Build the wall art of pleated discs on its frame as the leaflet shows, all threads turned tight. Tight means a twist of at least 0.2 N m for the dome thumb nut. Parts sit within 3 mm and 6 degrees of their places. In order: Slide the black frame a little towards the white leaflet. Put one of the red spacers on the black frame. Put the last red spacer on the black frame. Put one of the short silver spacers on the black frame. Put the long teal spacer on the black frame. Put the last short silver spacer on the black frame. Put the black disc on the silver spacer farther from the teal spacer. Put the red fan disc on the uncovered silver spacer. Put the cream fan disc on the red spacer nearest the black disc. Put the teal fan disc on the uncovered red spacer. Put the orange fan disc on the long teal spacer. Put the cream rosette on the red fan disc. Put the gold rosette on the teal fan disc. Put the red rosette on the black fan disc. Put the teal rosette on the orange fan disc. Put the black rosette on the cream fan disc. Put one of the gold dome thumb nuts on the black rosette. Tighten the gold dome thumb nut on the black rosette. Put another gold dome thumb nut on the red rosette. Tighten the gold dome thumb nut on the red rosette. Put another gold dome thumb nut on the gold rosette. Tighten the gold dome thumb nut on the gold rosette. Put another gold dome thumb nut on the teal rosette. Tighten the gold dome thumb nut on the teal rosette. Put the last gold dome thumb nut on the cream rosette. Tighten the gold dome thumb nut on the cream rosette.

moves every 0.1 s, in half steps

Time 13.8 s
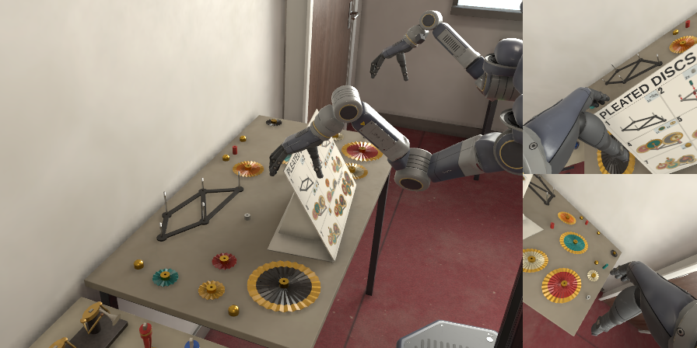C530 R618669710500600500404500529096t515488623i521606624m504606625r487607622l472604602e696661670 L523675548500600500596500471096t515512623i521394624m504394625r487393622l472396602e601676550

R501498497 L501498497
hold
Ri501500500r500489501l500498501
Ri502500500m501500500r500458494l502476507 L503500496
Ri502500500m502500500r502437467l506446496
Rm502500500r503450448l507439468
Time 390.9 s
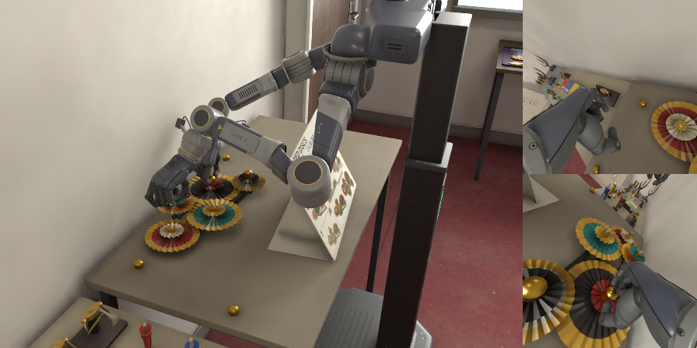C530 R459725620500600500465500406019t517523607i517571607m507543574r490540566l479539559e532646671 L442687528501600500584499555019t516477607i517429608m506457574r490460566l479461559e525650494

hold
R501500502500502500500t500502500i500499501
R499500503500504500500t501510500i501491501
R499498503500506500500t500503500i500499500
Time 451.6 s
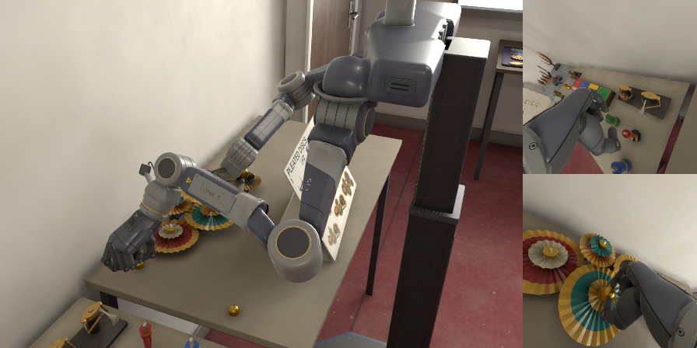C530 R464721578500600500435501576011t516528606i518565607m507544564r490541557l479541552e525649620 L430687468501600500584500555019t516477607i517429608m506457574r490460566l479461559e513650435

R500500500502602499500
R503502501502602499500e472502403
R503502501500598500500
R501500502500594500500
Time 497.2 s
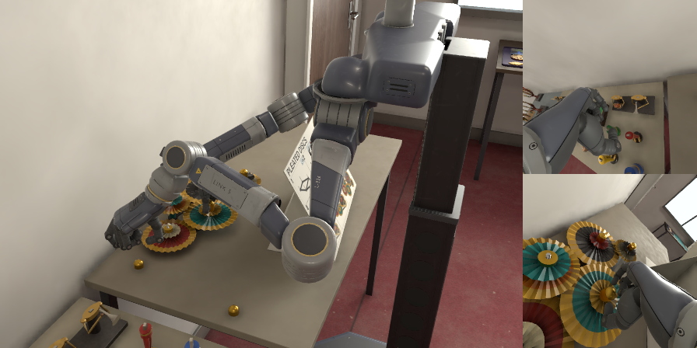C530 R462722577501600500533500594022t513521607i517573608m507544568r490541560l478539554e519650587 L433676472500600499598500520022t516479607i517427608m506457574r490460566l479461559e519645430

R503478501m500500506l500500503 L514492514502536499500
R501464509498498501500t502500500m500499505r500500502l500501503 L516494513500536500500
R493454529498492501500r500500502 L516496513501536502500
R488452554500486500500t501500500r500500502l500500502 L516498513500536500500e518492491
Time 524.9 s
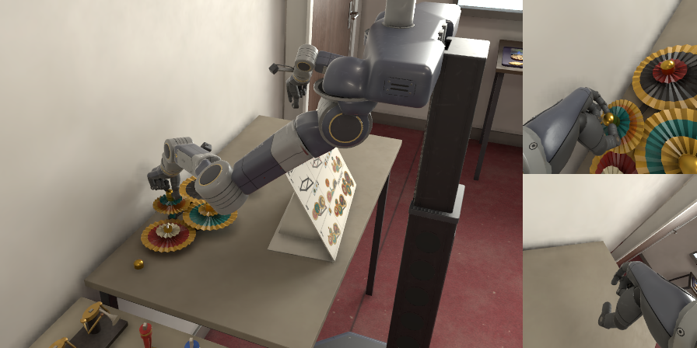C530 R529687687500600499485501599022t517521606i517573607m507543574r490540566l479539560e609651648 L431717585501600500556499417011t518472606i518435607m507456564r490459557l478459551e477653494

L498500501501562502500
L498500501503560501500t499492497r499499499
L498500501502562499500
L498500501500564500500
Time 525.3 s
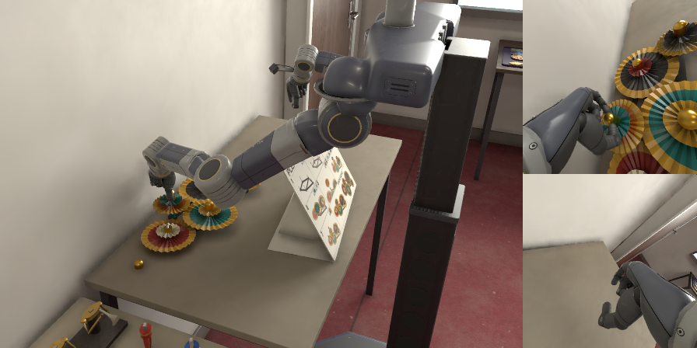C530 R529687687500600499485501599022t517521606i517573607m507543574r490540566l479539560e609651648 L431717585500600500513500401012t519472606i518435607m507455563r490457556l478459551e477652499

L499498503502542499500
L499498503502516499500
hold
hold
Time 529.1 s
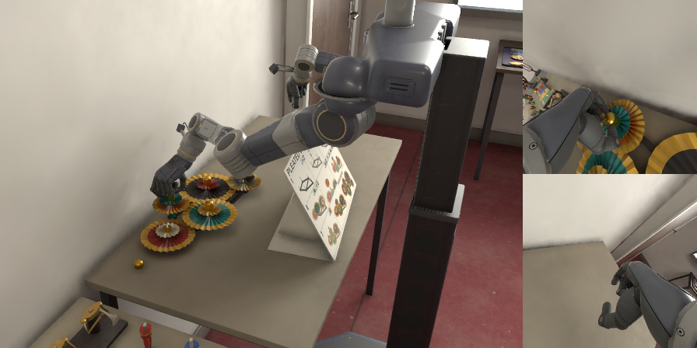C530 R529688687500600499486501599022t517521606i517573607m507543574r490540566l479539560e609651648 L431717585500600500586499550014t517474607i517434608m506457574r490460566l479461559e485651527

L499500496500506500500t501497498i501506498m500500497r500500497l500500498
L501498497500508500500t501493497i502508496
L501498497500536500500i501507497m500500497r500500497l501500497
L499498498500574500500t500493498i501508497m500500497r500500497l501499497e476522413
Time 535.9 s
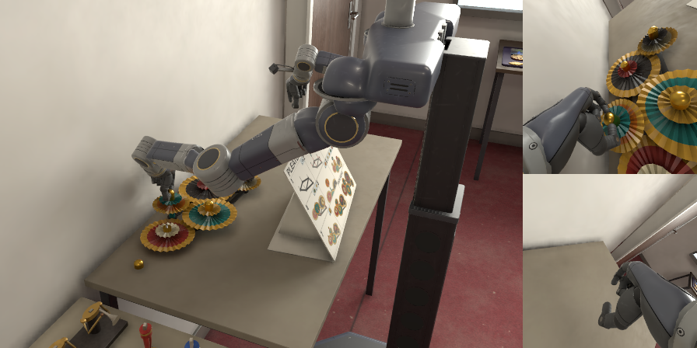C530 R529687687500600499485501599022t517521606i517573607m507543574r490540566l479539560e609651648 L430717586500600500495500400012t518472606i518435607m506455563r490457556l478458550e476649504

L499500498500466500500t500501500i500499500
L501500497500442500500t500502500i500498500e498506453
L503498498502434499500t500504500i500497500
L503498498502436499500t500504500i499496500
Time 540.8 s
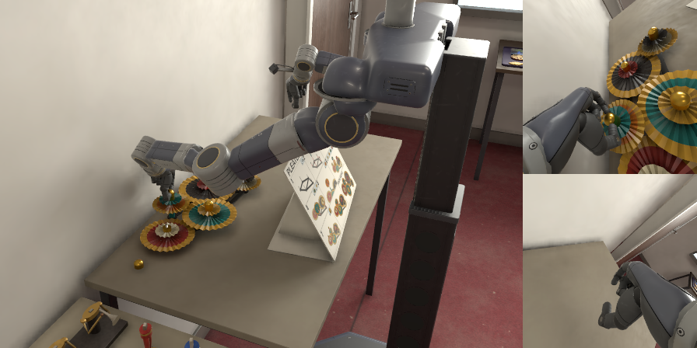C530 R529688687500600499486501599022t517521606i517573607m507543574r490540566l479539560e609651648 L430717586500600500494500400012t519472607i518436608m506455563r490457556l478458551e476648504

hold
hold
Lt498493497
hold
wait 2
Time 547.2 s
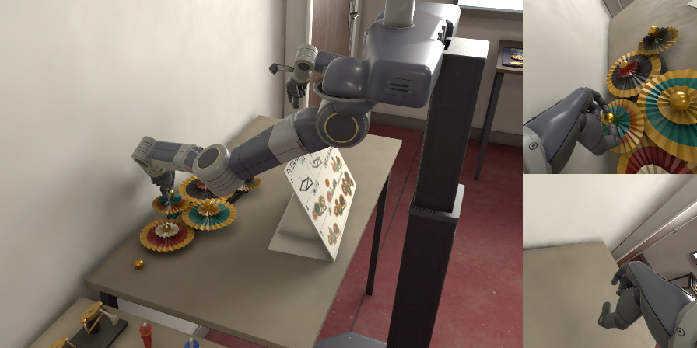C530 R529687687500600499485501599022t517521606i517573607m507543574r490540566l479539560e609651648 L430718586500600500495500400012t518472606i518435608m506455563r490457556l478458551e476649504

L499498498500470500500t500502500i500498500
L498500497500444500500t500504501i500497500
L502498496502436499500t499505501i499496500
L505496497502438499500t499503500
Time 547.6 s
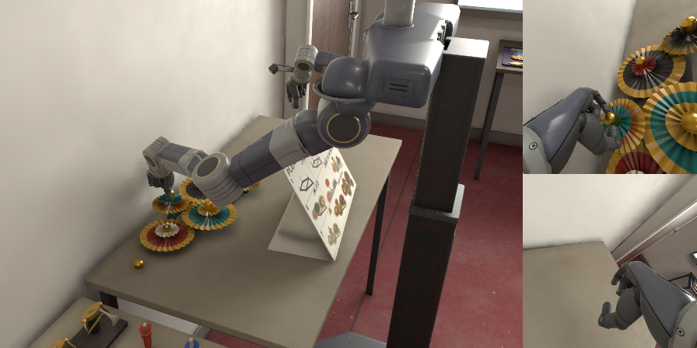C530 R528688687500600499485501599022t517521606i517573607m507543574r490540566l479539560e609651648 L430718586500600499523499403016t518475607i517432608m506455563r490457556l478458551e476651496

L503498498500438500500m500501504r500502504l500502503e495492484
L503500498500438500500i500499500m500502507l500501503
L503500498500436500500m500502508r500502507l501502505
L502500496500432500500m500500506l501500503
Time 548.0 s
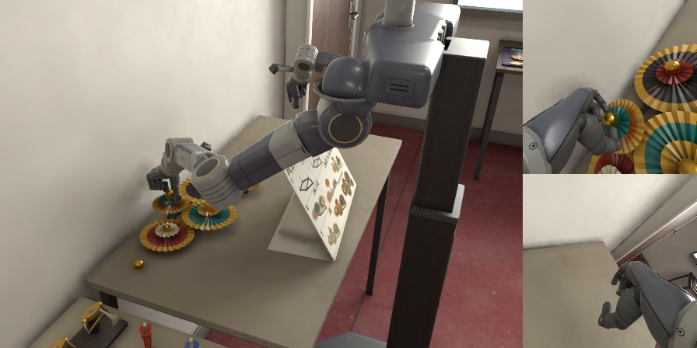C530 R529688687500600499486501599022t517521606i517573607m507543574r490540566l479539560e609651648 L430718586500600500569500427019t517477607i517429608m506457570r490459560l478460554e476651494

L502498496500420500500m500500504l500500503e509512539
L501498497500406500500r500500502l500500502
L501498497500400500500t499500500m500500502r500500502
L502498496500398500500r500500502l500500501e516492597
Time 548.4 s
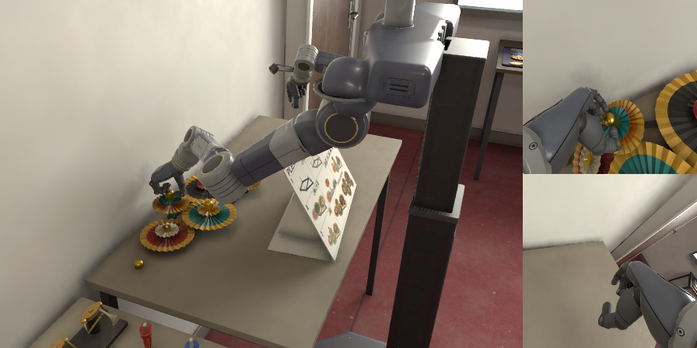C530 R529687687500600499486501599022t517521606i517573607m507543574r490540566l479539560e609651648 L430718586501600500599499485019t517477607i517429608m506457574r490459564l478460558e479653506

L505498497498400501500r500500502l500500501
L503498498498406501500
L505498497500430500500
L505498497500466500500
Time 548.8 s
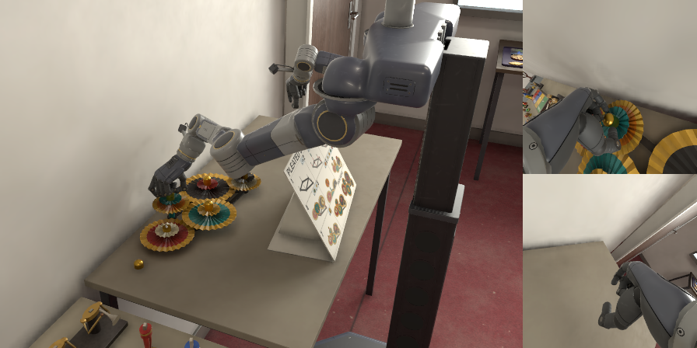C530 R529688687501600499485501599022t517521606i517573607m507543574r490540566l479539560e609651648 L431718586500600500589500545019t517477607i517429608m506457574r490460566l478460558e484649527

Ll501501501
hold
hold
hold
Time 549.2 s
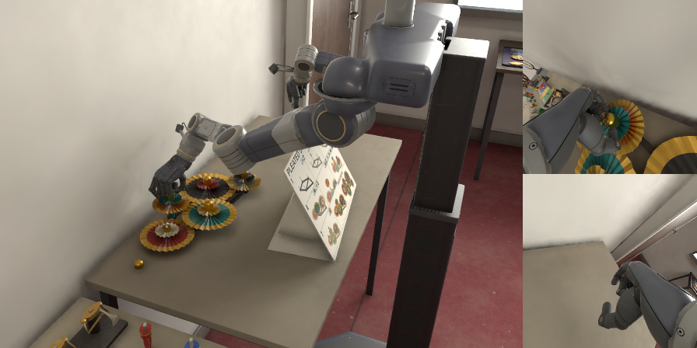C530 R529687687500600499485501599022t517521606i517573607m507543574r490540566l479539560e609651648 L431717585500600500585500553019t517477607i517429608m506457574r490460566l479461559e485649528

L503498498500504500500t501495500i501504500
L503498498t501488500i501511500
L502500496500504500500t500498499i500502499m500500499r500500499
L501500497500506500500t500503499i500501499m499500500r500501500
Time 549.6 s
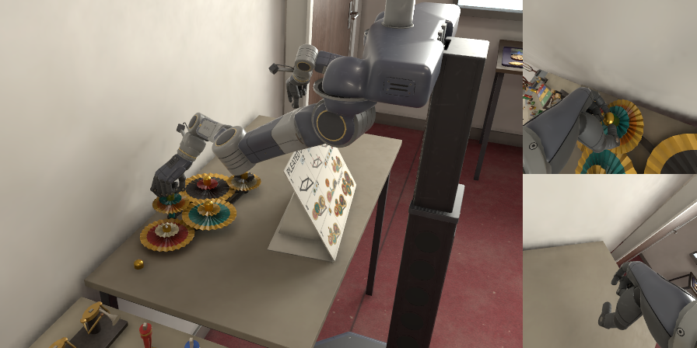C530 R529688687500600499486501599022t517521606i517573607m507543574r490540566l479539560e609651648 L431717586500600500586500551011t517472607i517434608m506457574r490460566l479461559e485649528

L501500497500506500500t500501498i501503498m500500499r500500499
L501498497500512500500t500496498i501507498m500500497r500500497l500500498
L501498497500546500500t500493498i501508497l501500497e478510445
L501498497500582500500m500500497r500500497
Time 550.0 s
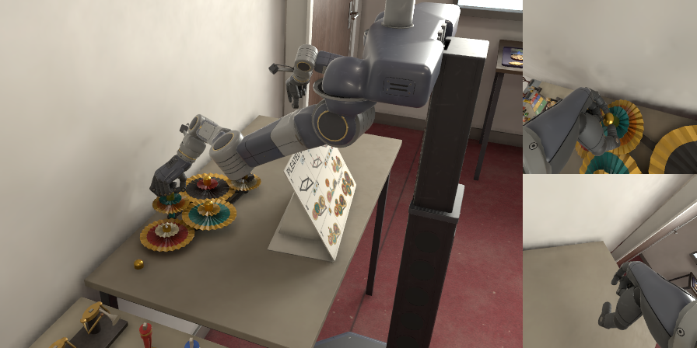C530 R529688687500600499485501599022t517521606i517573607m507543574r490540566l479539560e609651648 L431718586500600500594500535012t517473606i518435607m506456571r490460564l479461558e482650521

L499500496502598499500t501493498i501508497m500500497r500500497l501499497
L501500497502600499500m500500497r500500497e481510405
L499500498500598500500m500500497r500500497l500500498
L499500498500594500500m500500497r500500497l500500498
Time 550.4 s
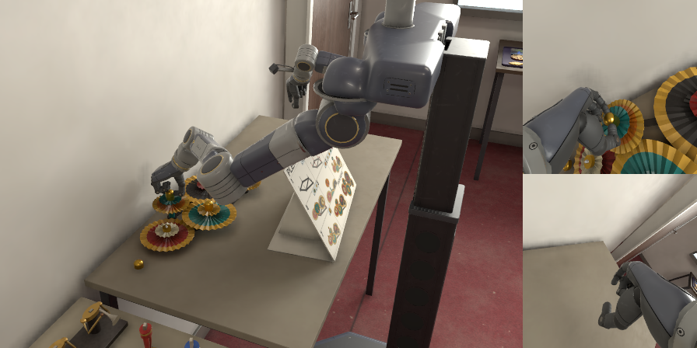C530 R529687687500600499485501599022t517521606i517573607m507543574r490540566l479539560e609651648 L431717586501600499592499462011t518472606i517435608m506456568r490460560l479460555e478653500

L500500500503584501500e487484458
L500500500503574501500m500500497r500499498l500499498
L500500500500566500500
L500500500500560500500
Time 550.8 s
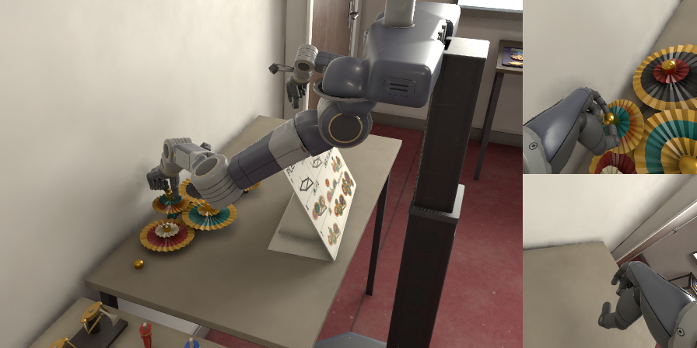C530 R529687687500600499485501599022t517521606i517573607m507543574r490540566l479539560e609651648 L430718586501600500556499417011t518472606i517435608m506456564r490459558l479459552e475649494

L500500500501558502500i502509496m500499498r499499499l500499499
L500500500501558502500
L500500500500562500500
L500500500500566500500t499494497r500499499
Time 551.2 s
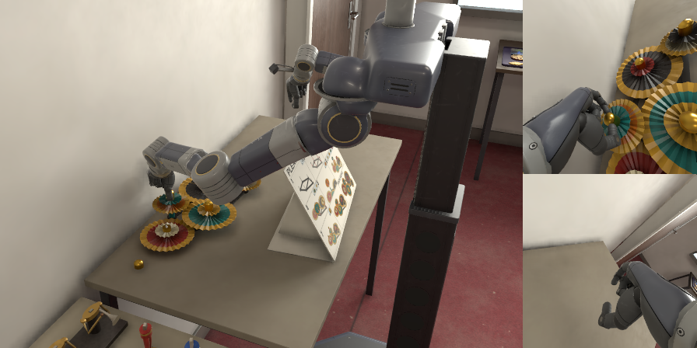C530 R529687687500600499486501599022t517521606i517573607m507543574r490540566l479539560e609651648 L430718586500600500515500401012t518472606i518435608m506455563r490458557l478458551e476650499

L501500502502548499500
L503500501502520499500
hold
hold
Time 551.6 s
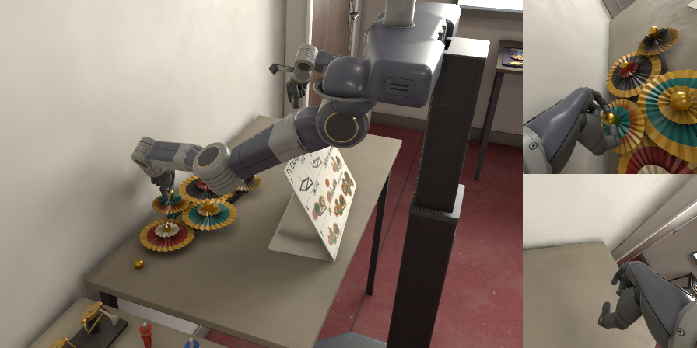C530 R529687687500600499485501599022t517521606i517573607m507543574r490540566l479539560e609651648 L430718586501600500494500400012t519472606i518435608m506455563r490458556l478458551e476648505

L501498497
hold
hold
hold
L502500499500498500500t499495498i501507498
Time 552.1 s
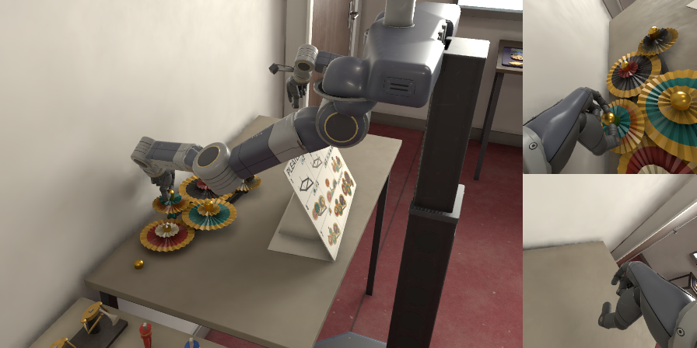C530 R529687687500600499486501599022t517521606i517573607m507543574r490540566l479539560e609651648 L430718586501600500494500400012t519472606i518435608m506455563r490458556l478458551e476648505

L503500501500492500500t499498499i500502499
L502500499498468501500t500501500i500499500
L501500497498442501500t500502500i500498500
L503500498500434500500t500504501i500496500
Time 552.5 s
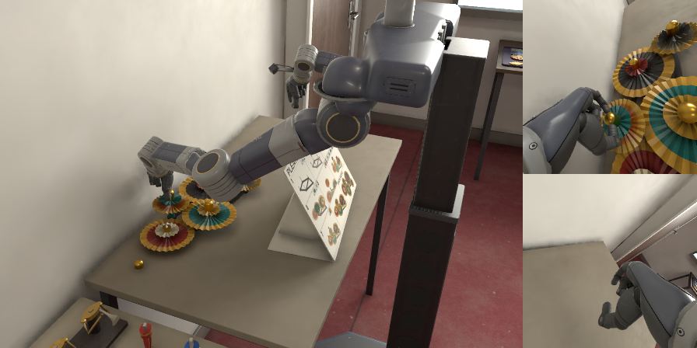C530 R529688687500600499485501599022t517521606i517573607m507543574r490540566l479539560e609651648 L430718586500600500518500402013t518473606i518434608m506455563r490458556l478458551e476650499

L503498498502438499500t500505501i499496500e495494470
L503498498500440500500
L504498495500440500500t500501499m500501503r500501502l500501501
L505498497500434500500t499499499i500499500m500501506r500503503l500501504e508516509
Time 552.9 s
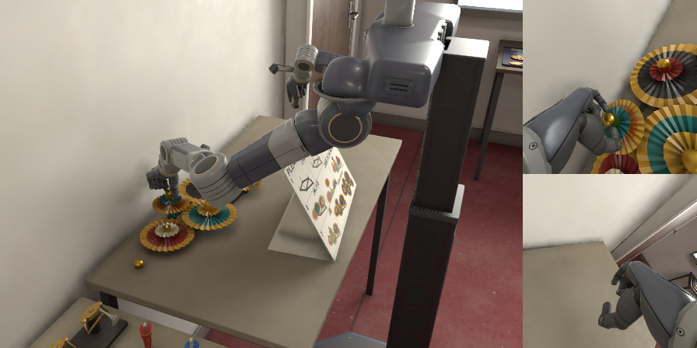C530 R529687687500600499486501599022t517521606i517573607m507543574r490540566l479539560e609651648 L430718586500600500555500416020t518478607i517430608m506455563r490458556l478458551e475649494

L502500496500426500500t499499499i500499500m500500507r500501506l500501503
L501500497500416500500m500500506r500500504l501501505
L501498497500406500500m500500505r500500503l501501504
L503498498500398500500m500500504r500500502l501501504
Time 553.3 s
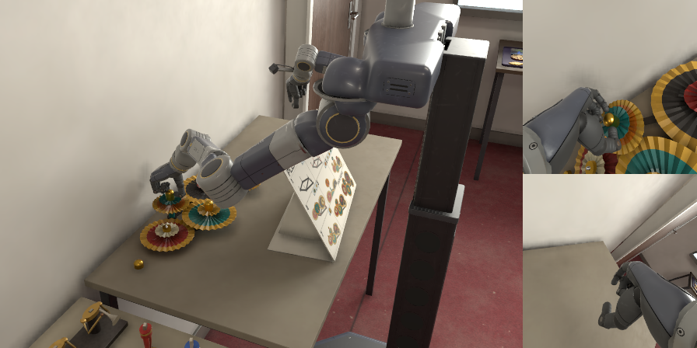C530 R529687687500600499486501599022t517521606i517573607m507543574r490540566l479539560e609651648 L430718586501600501595500469019t517477606i517429608m506456571r490460562l479460557e479654502

L504500495498396501500r500500502l500500502
L504500495497400499500r500500502
L505500497499406498500r500500502l500500501
L506500498499436498500r500500502
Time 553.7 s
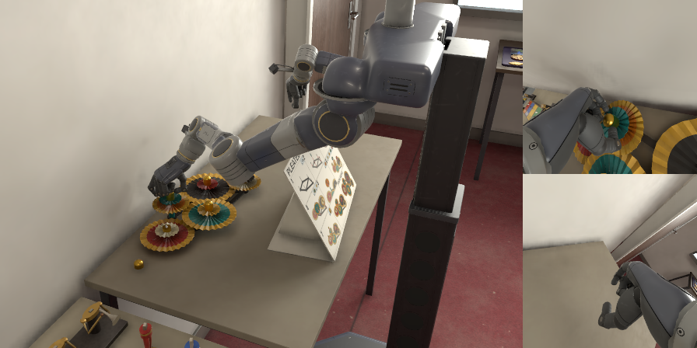C530 R529688687501600499485501599022t517521606i517573607m507543574r490540566l479539560e609651648 L430718586500600501591499542019t517477606i517429608m506456574r490460565l478461559e484651524

L505498497498474501500
L503498493
L503500493500500500500
hold
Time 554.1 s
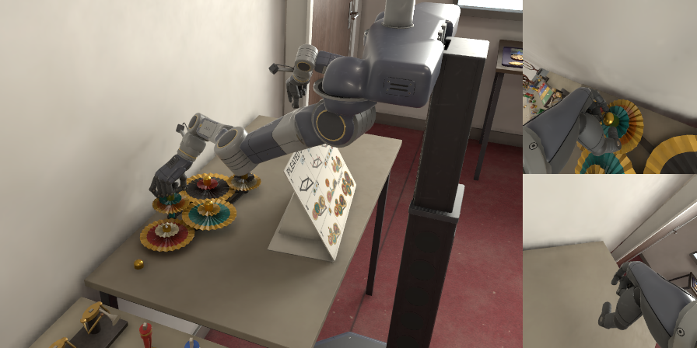C530 R529688687500600499485501599022t517521606i517573607m507543574r490540566l479539560e609651648 L431718586500600500585500552019t517477606i517429608m506456574r490460566l478461560e486650529

hold
L502498499500502500500t500494500i500506500
L501496497500504500500t500491500i500507500
L501498494500506500500t500497500i500503499r500500499l500500499
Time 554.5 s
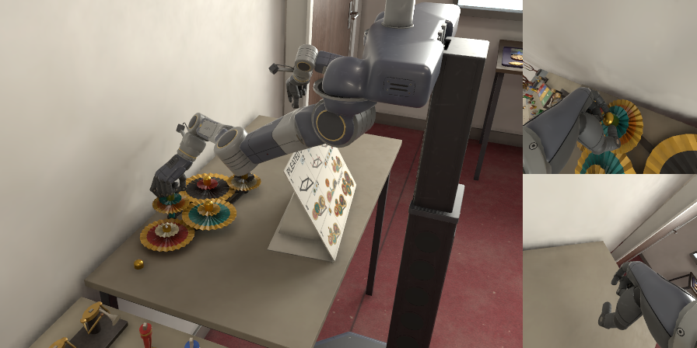C530 R529688687500600499486501599022t517521606i517573607m507543574r490540566l479539560e609651648 L431718586500600500586500551012t517472606i517433608m506456574r490460566l478461560e486650528

L502498496500506500500t501497498i501504497m500500497r500500497l500500497e495494496
L501498497500506500500t500495497i501506496l501500497
L501498497502512499500m500500497r500500497
L501498497502544499500t500493498i501506498m500500497r500500497l501499498
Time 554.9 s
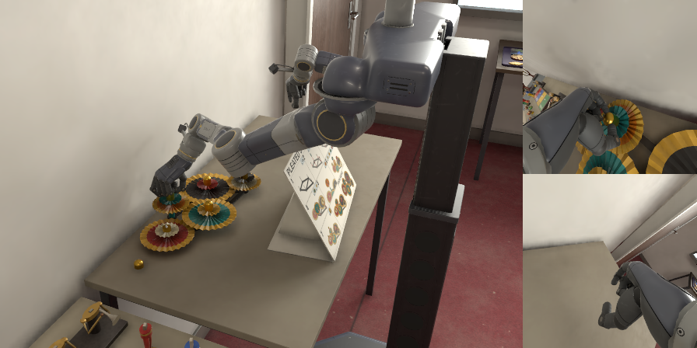C530 R529688687500600499485501599022t517521606i517573607m507543574r490540566l479539560e609651648 L431718586500600500589500546011t517472606i518434607m506456571r490460563l479461557e484650526

L498498497500580500500i501507498m500500497l501499498
L498498497501598502500t501492498m500500497r500500497l500500498e477522396
L498500497500600500500m500500497l500500498
L499500498500596500500t500492497m500500497r500499497l500500498
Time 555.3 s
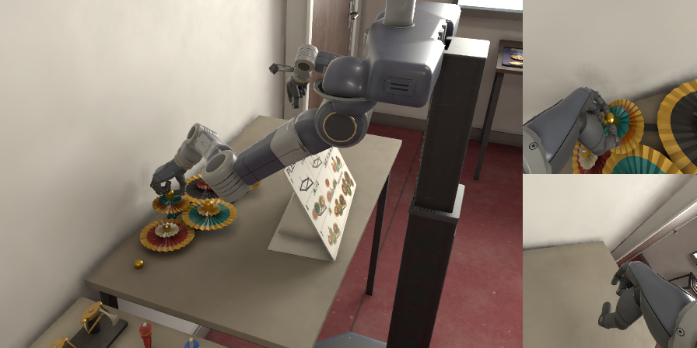C530 R529687687500600499485501599022t517521606i517573607m507543574r490540566l479539560e609651648 L431718586500600500598500480011t518472606i517435607m506456567r490460560l479460554e480655505

L497500499502592499500e487492437
L498500501502584499500m500500497r500499498l500499498
L500500500503574501500
L500500500503568501500
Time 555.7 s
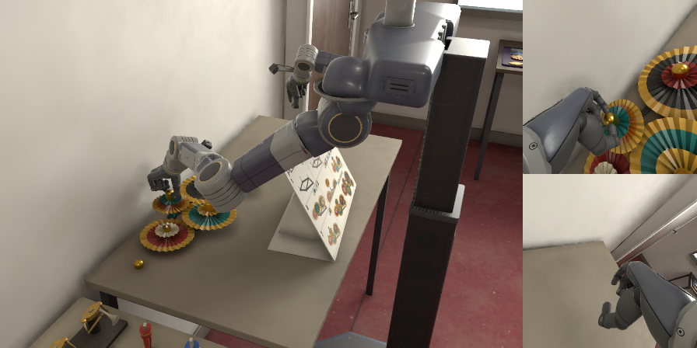C530 R529687687500600499485501599022t517521606i517573607m507543574r490540566l479539560e609651648 L430718586501600499572499430011t517472606i517435607m506456564r490459557l479459552e477653494

L498500501500562500500m500499499r499499499l500499499
L498500501500560500500
L498500501501560502500
L498500501500562500500r500499499
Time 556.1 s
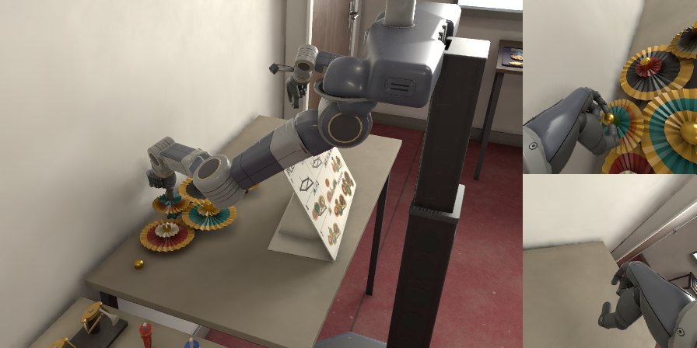C530 R529687687500600499485501599022t517521606i517573607m507543574r490540566l479539560e609651648 L430718586500600500527500404012t518472606i518435607m506455562r490458556l478458551e476651497

L498500501500564500500
L501498502501548502500
L501498502500522500500
hold
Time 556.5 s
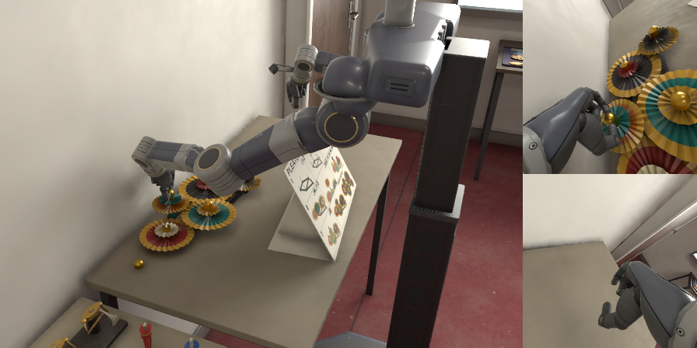C530 R529688687500600499485501599022t517521606i517573607m507543574r490540566l479539560e609651648 L430718586500600500494500400012t518472606i518435607m506455562r490457556l478458551e476649506

L502498499500500500500
hold
Lt499493497i501506498
L502500499500498500500t500497499i501503499
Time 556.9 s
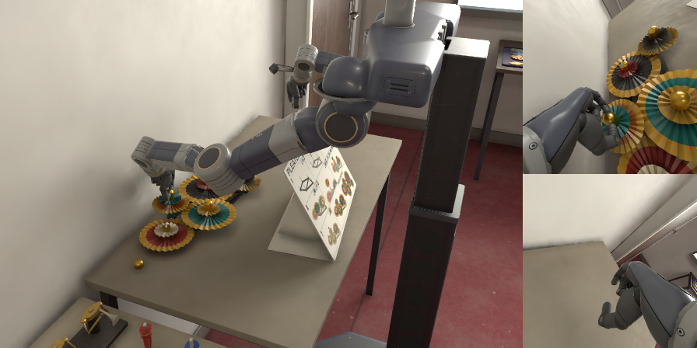C530 R529687687500600499485501599022t517521606i517573607m507543574r490540566l479539560e609651648 L430718586500600500493500400012t518472606i518435607m506455562r490457556l478458551e476649506

L502500499500496500500t500501500i500499500
L502500496499474498500t500502500i500498500e496502476
L502500496497448499500t499504501i499497500
L504500495500436500500t499504501i499496500
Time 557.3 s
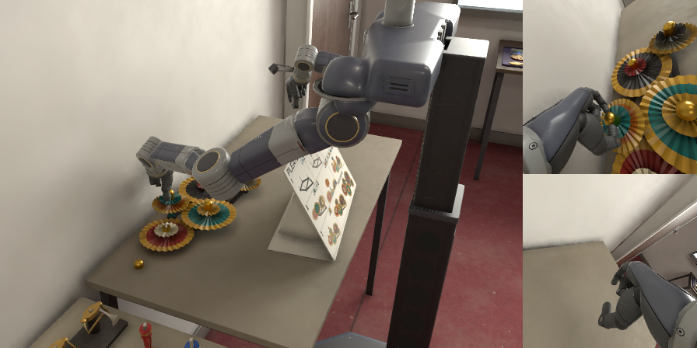C530 R529688687500600499486501599022t517521606i517573607m507543574r490540566l479539560e609651648 L430718586500600500508500400014t518474607i518433608m506455562r490457556l478458551e476650500

L505498497502436499500t499503500
L502498496502438499500m500501504r500502502l500501501
L502498496500438500500i500499500m500502507r500502506l501502505
L503500498500436500500m500501508r500500505l500501504
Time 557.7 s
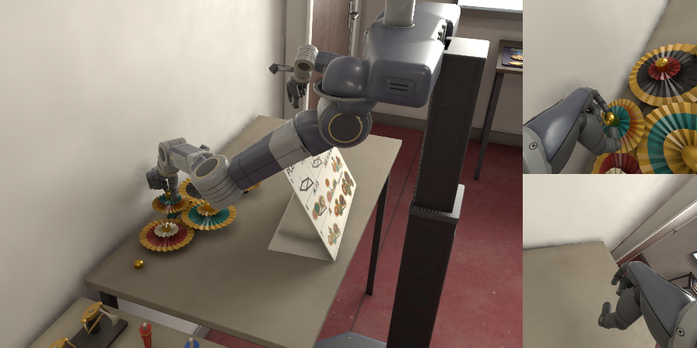C530 R529687687500600499486501599022t517521606i517573607m507543574r490540566l479539560e609651648 L430718586500600500557500418019t517477607i517430608m506456566r490459558l478459553e476650494

L502500496500432500500m500500506r500500503l501502504
L502498496500422500500m500500505r500500502l501502503e508510533
L501498497500410500500m500500503r500500502l501501503
L502498496500402500500r500500502
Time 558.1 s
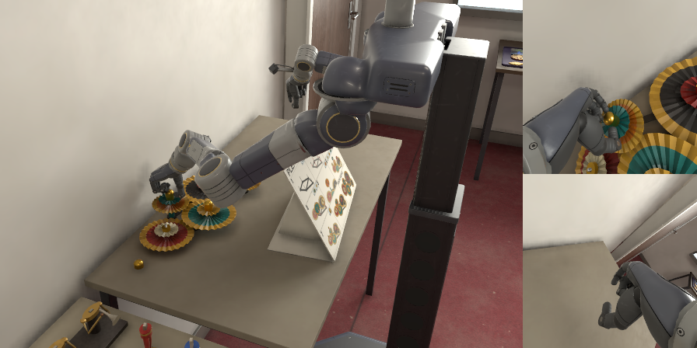C530 R529688687501600499486501599022t517521606i517573607m507543574r490540566l479539560e609651648 L430718586501600500589500455019t517477607i517429608m506457573r490459562l479462557e478653500

L502500496498398501500r500500502e516494597
L503500498498400501500r500500502l500500501
L503498498500404500500r500500502l500500501
L505498497499422498500l500500501
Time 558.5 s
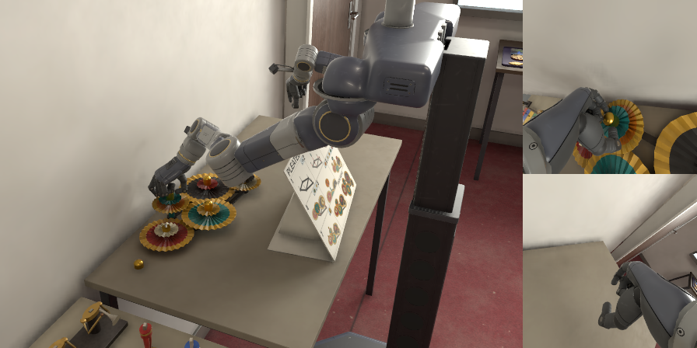C530 R529688687501600499486501599022t517521606i517573607m507543574r490540566l479539560e609651648 L431718586500600501596500528019t517477607i517429608m506457574r490459565l479461559e483651522

L505498497499460498500r500501501
L502498496500488500500
L501498494
hold
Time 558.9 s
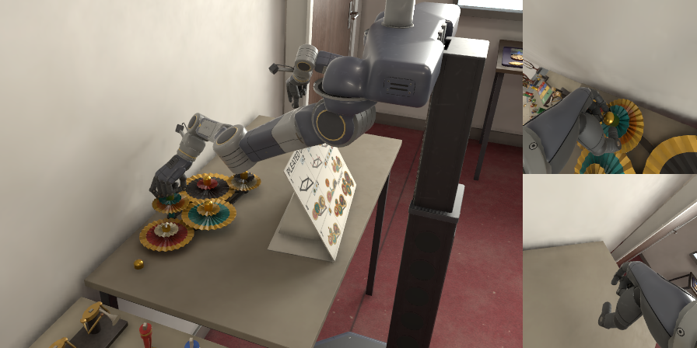C530 R529687687500600499485501599022t517521606i517573607m507543574r490540566l479539560e609651648 L431718586500600501585500553019t517477607i517429608m506457574r490460566l479461559e485649529

hold
hold
L502498499500504500500t500497500i500503500
L500498500t500489500i501511500
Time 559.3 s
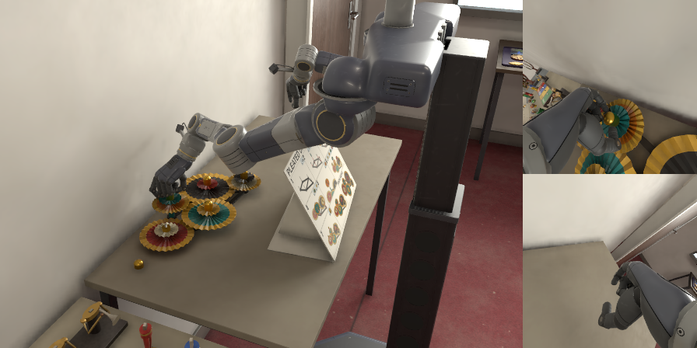C530 R529688687500600499485501599022t517521606i517573607m507543574r490540566l479539560e609651648 L431718586500600500585500552018t517477607i517430608m506457574r490460566l479461559e485649528

L501498497500504500500t500497499i500502499
L502498499500506500500i500501500
L501498497500506500500i501503498
L501498497500512500500t500497499i501507498m500500497r500500497l500499498
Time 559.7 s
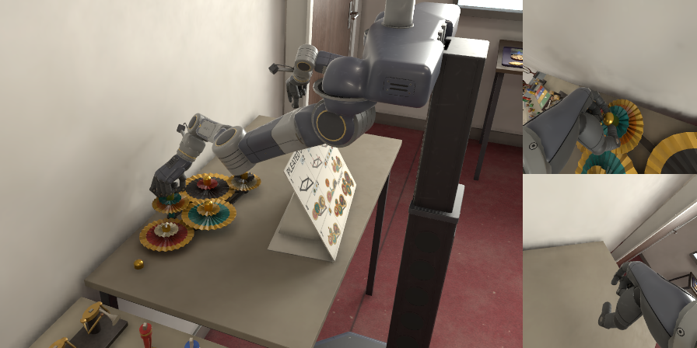C530 R529688687500600499485501599022t517521606i517573607m507543574r490540566l479539560e609651648 L431718586500600500587500549013t517473606i517434608m506457574r490460566l479461559e485649528

L501498497500544500500t500494498i501509497l501500497e479510447
L501498497500578500500i501507497m500500497r500500497l501499497
L501500497502594499500t501493498i502509497m500500497r500500497l501499498
L501500497502598499500m500500497r500500497l501500498e481512405
